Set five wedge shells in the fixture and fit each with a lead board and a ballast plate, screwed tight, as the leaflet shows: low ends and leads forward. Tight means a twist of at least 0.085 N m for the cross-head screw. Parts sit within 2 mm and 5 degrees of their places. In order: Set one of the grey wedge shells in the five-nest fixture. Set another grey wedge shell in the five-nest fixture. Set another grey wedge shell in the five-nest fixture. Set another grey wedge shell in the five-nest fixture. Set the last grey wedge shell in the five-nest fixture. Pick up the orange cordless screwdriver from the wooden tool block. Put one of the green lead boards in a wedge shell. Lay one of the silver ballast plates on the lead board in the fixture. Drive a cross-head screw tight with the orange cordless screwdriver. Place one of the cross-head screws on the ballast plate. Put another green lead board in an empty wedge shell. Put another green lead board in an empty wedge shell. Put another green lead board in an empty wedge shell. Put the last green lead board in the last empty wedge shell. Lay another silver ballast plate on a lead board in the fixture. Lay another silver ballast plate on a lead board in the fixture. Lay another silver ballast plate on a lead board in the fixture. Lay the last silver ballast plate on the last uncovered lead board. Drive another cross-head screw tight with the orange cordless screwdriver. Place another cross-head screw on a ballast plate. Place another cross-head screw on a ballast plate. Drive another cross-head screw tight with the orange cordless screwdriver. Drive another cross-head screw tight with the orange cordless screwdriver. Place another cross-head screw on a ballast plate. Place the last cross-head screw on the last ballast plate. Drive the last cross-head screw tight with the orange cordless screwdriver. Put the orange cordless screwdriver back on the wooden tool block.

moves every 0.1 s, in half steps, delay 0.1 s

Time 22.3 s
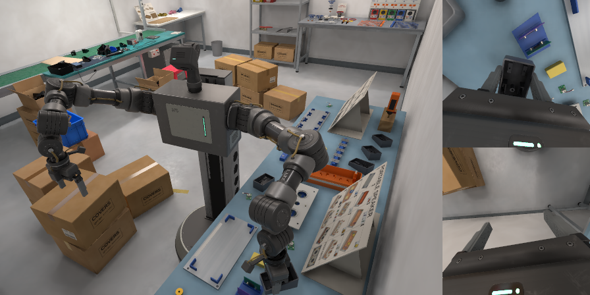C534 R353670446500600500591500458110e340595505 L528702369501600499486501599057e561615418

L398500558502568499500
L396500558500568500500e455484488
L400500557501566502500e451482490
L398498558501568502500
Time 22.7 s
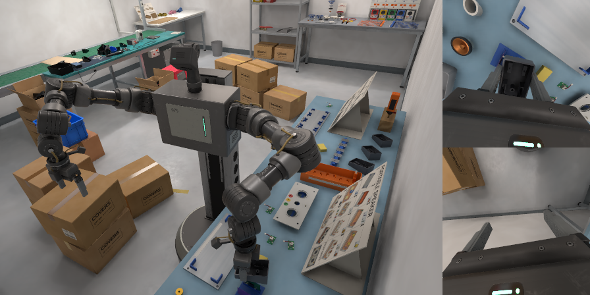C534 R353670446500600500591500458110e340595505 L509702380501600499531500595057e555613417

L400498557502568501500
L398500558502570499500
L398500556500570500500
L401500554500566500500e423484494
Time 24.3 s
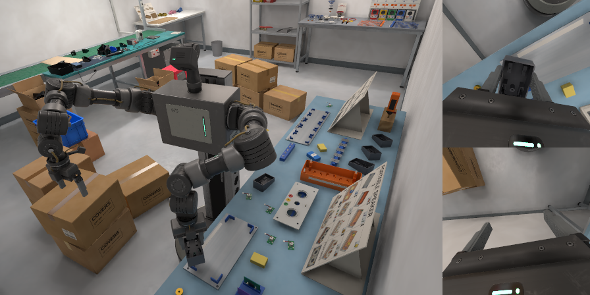C534 R353670446500600500591500458110e340595505 L466702404500600500597500525057e522608414

B478500509
B470500513
B462499516
B456499519
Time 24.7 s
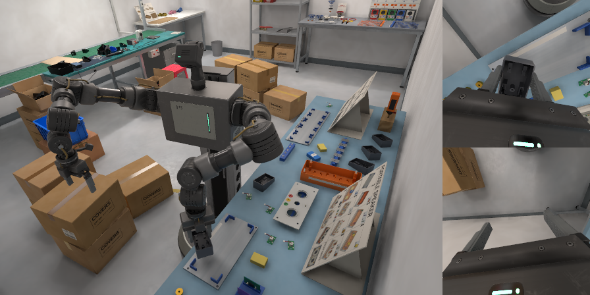C534 R360670452500600500592500460110e345595510 L474703413500600500596500528057e528608423

B450499521
R502498501 B444499522
L500498502 B438499526
B434498527
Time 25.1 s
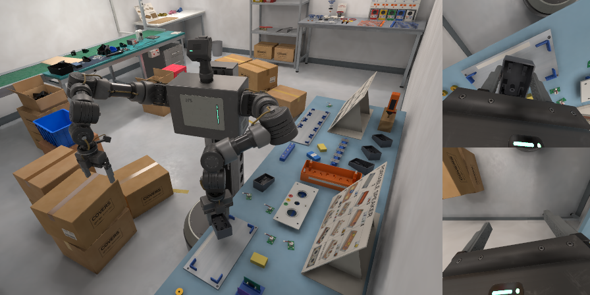C534 R374670465500600500594500466110e355595521 L491703433500600500594500534057e544608444

B429498529
B427498529
B425498530
B424498531
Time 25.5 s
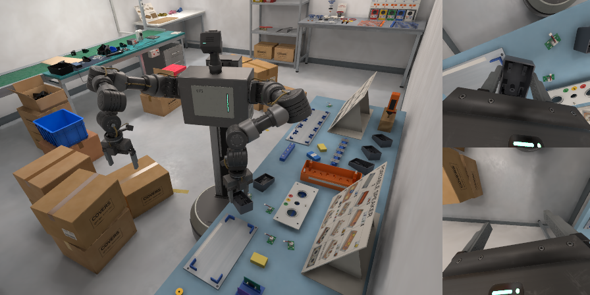C534 R393670484500600500597500474110e369595538 L512702462500600500591500542057e563608477

L500500500 B423498531
B424498531
B426498531
B428498529
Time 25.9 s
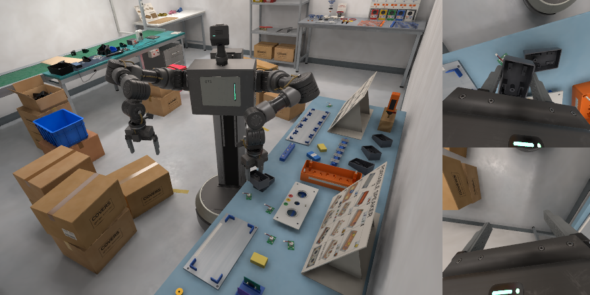C534 R411670506500600500599500483110e382595557 L532702495500600500587500550057e581608513

B433498527
B436498526
B440498524
B445499521
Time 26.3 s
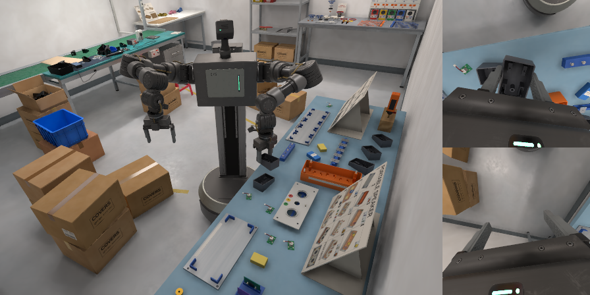C534 R425670526500600500600500491110e392595575 L547702525500600500583500556057e594608549

B452499518
L496500498 B459499516
R496504496 B466499515
B474499510
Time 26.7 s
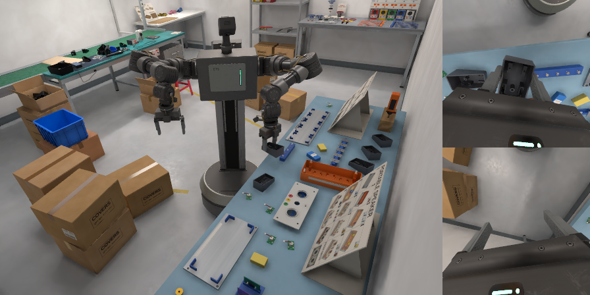C534 R434670542500600500600500496110e399595590 L555702547500600499579500561057e602608575

B481499507
B489500503
B496500503
B500500508
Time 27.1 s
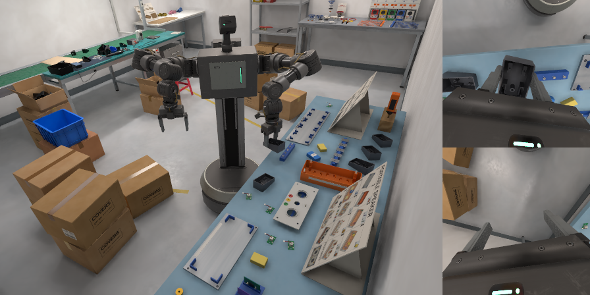C534 R436670548500600500600500498110e401595596 L557702555500600499578500562057e604608585

B500500518
B500500528
R506496503 L505498505 B500500537
R506496501 B500500546
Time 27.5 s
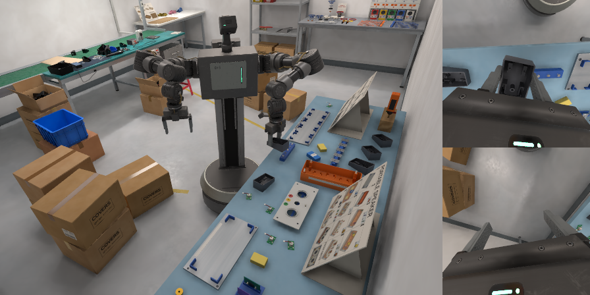C534 R444670543500600500600500503110e405595592 L564702557500600500575500566057e608608589

L502500500 B500500555
R502502499 B500500562
B500499568
L503500503 B500499574
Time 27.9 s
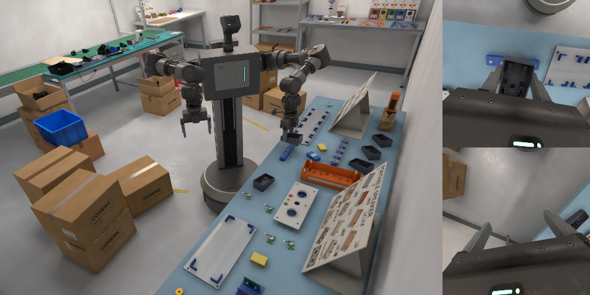C534 R469670535500600500598500520110e421595577 L585702568500600500563500578057e622608606

R501498503 B500499579
R502498501 B500499583
B501499585
B501499585
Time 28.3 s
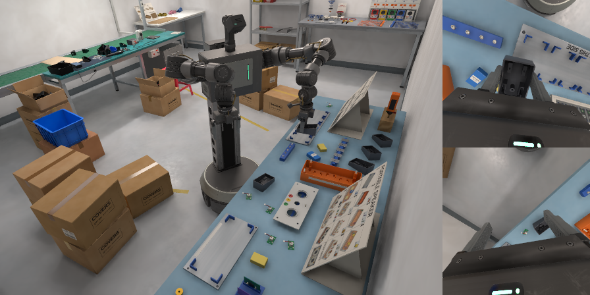C534 R505670531500600500591500541110e448595561 L611702590500600500544500590057e638608634

B500499586
B500499585
B500499581
B501499578
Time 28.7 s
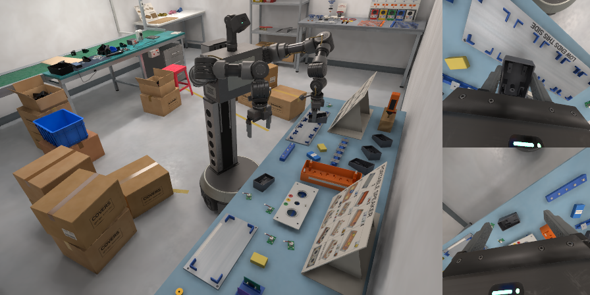C534 R544670535500600500578500562110e481595551 L632702618500600500521500598057e647608668

B500499573
B501499567
B500499558
B501499551
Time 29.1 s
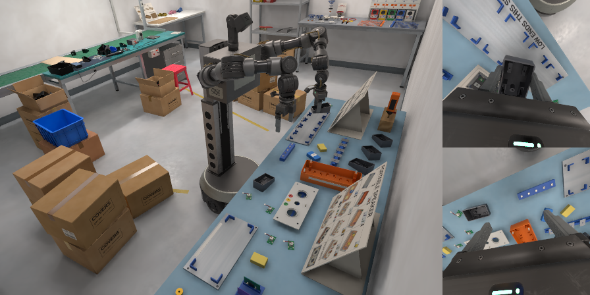C534 R574670546500600500564500577110e511595549 L644702645500600500500500600057e649608698

R496500498 L499498498 B500499544
B501499535
R497500499 L499500498 B501499524
R497500499 L498500496 B501499513
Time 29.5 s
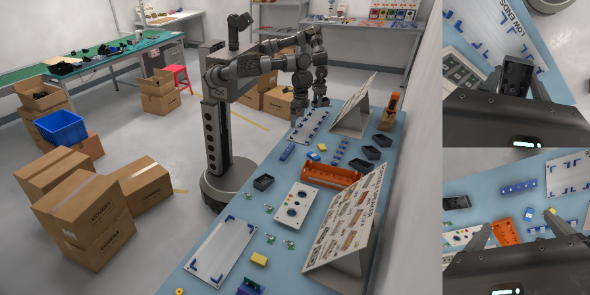C534 R590670555500600500555500584110e529595551 L648702662500600500489500599057e646608717

R497500497 L498500495
hold
hold
hold
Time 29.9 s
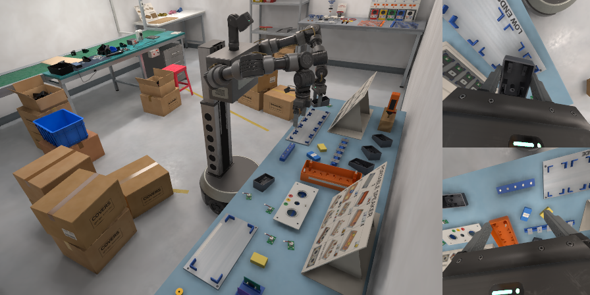C534 R592670556500600500553500585110e532595551 L648702663500600500487500599057e646608719

hold
R487508486500490500463e486496493 L490500487500510500500 B500500500
R471518469500478500500e471490489 L477498468500524500500
R451530448500462500500e451484482 L459498446500540500500
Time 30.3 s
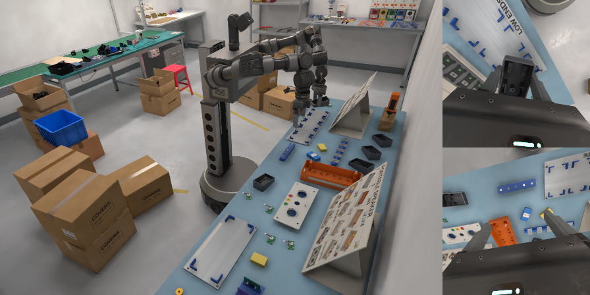C534 R591671554500600500550500587107e531595550 L647703662500600500491500600057e646608719

R438538433500452500500e440494474 L448496431500550500500
R427544425500444500500e434508464 L441496421500558500500
R426546421500442500500e433518462 L441498417500560500500
R426546421500442500500e434524464 L443508420500558500500
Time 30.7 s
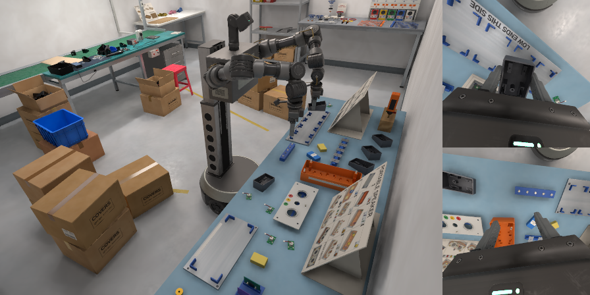C534 R579678542500600500520500598073e521594546 L637702648500600500525500597057e642606706

R427546423500442500500e437530467 L448522431500552500500
R427546423500442500500 L464542453498538501500
R428546422500442500500 L482558475498520501500
R429546424498442501500 L495558493
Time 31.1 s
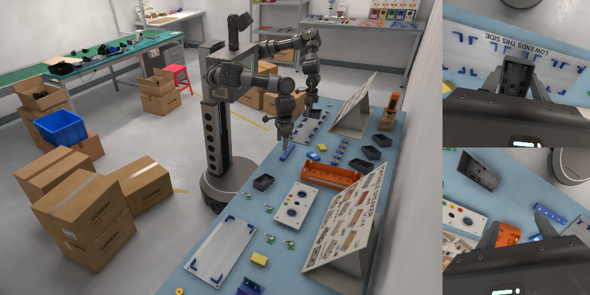C534 R565687527500600501481499598073e508600539 L629707636500600500553500585057e636608691

R429544424498442501500e446538478 L499546498
R427546423498440501500e449542479 L500526500
R427548423500442500500e452548480
R436556434500450500500e460550483
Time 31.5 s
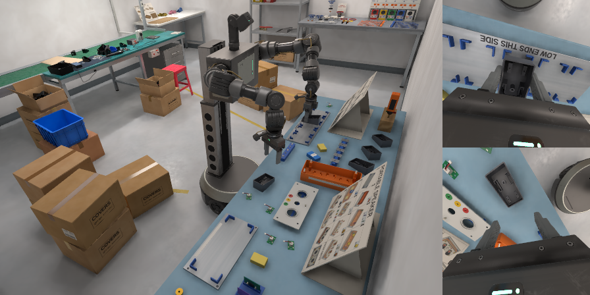C534 R551696512500600500445500583073e498607535 L628715636500600500554500584057e637615689

R451562448500460500500e471556484
R471560469498476501500e486548489
R487548486498488501500e497536493
R497528499
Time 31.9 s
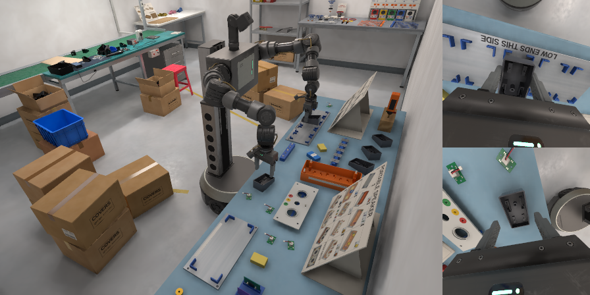C534 R542708503500600501427499568073e493616532 L628715636500600500554500584057e637615689

R500512500
hold
hold
hold
R498514501
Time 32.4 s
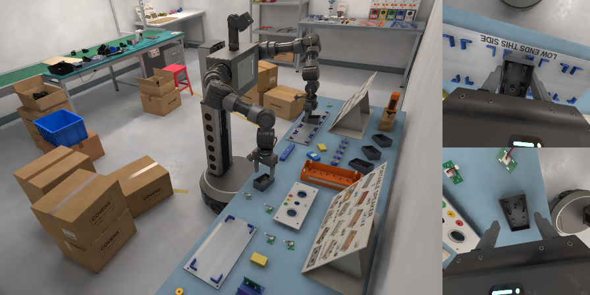C534 R542710502500600500426500568073e493619531 L628715636500600500554500584057e637615689

R498532501e496530495
R498548501e498538495
R500550500499502498500
R500544500
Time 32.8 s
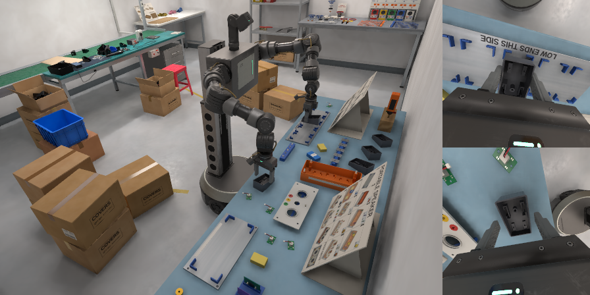C534 R542717502500600500427500568073e493623530 L628715636500600500554500584057e637615689

R501534502
R501522502e499520498
R501512502e497514499
Re497508499
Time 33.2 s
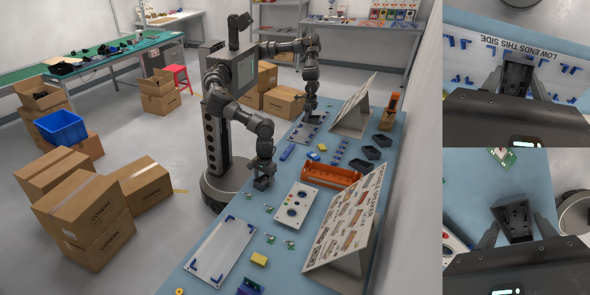C534 R542723503500600500427500568073e493628530 L628715636500600500554500584057e637615689

hold
hold
R500500500500500500473
hold
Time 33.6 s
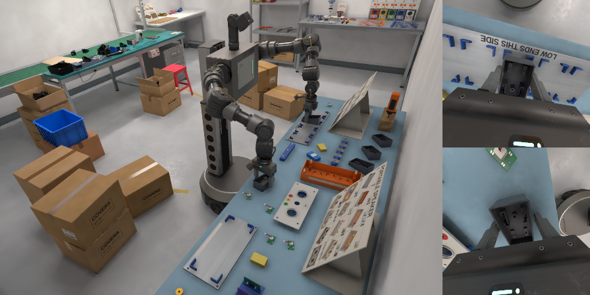C534 R542723503500600500427501568073e493629530 L628715636500600500554500584057e637615689

hold
hold
hold
hold
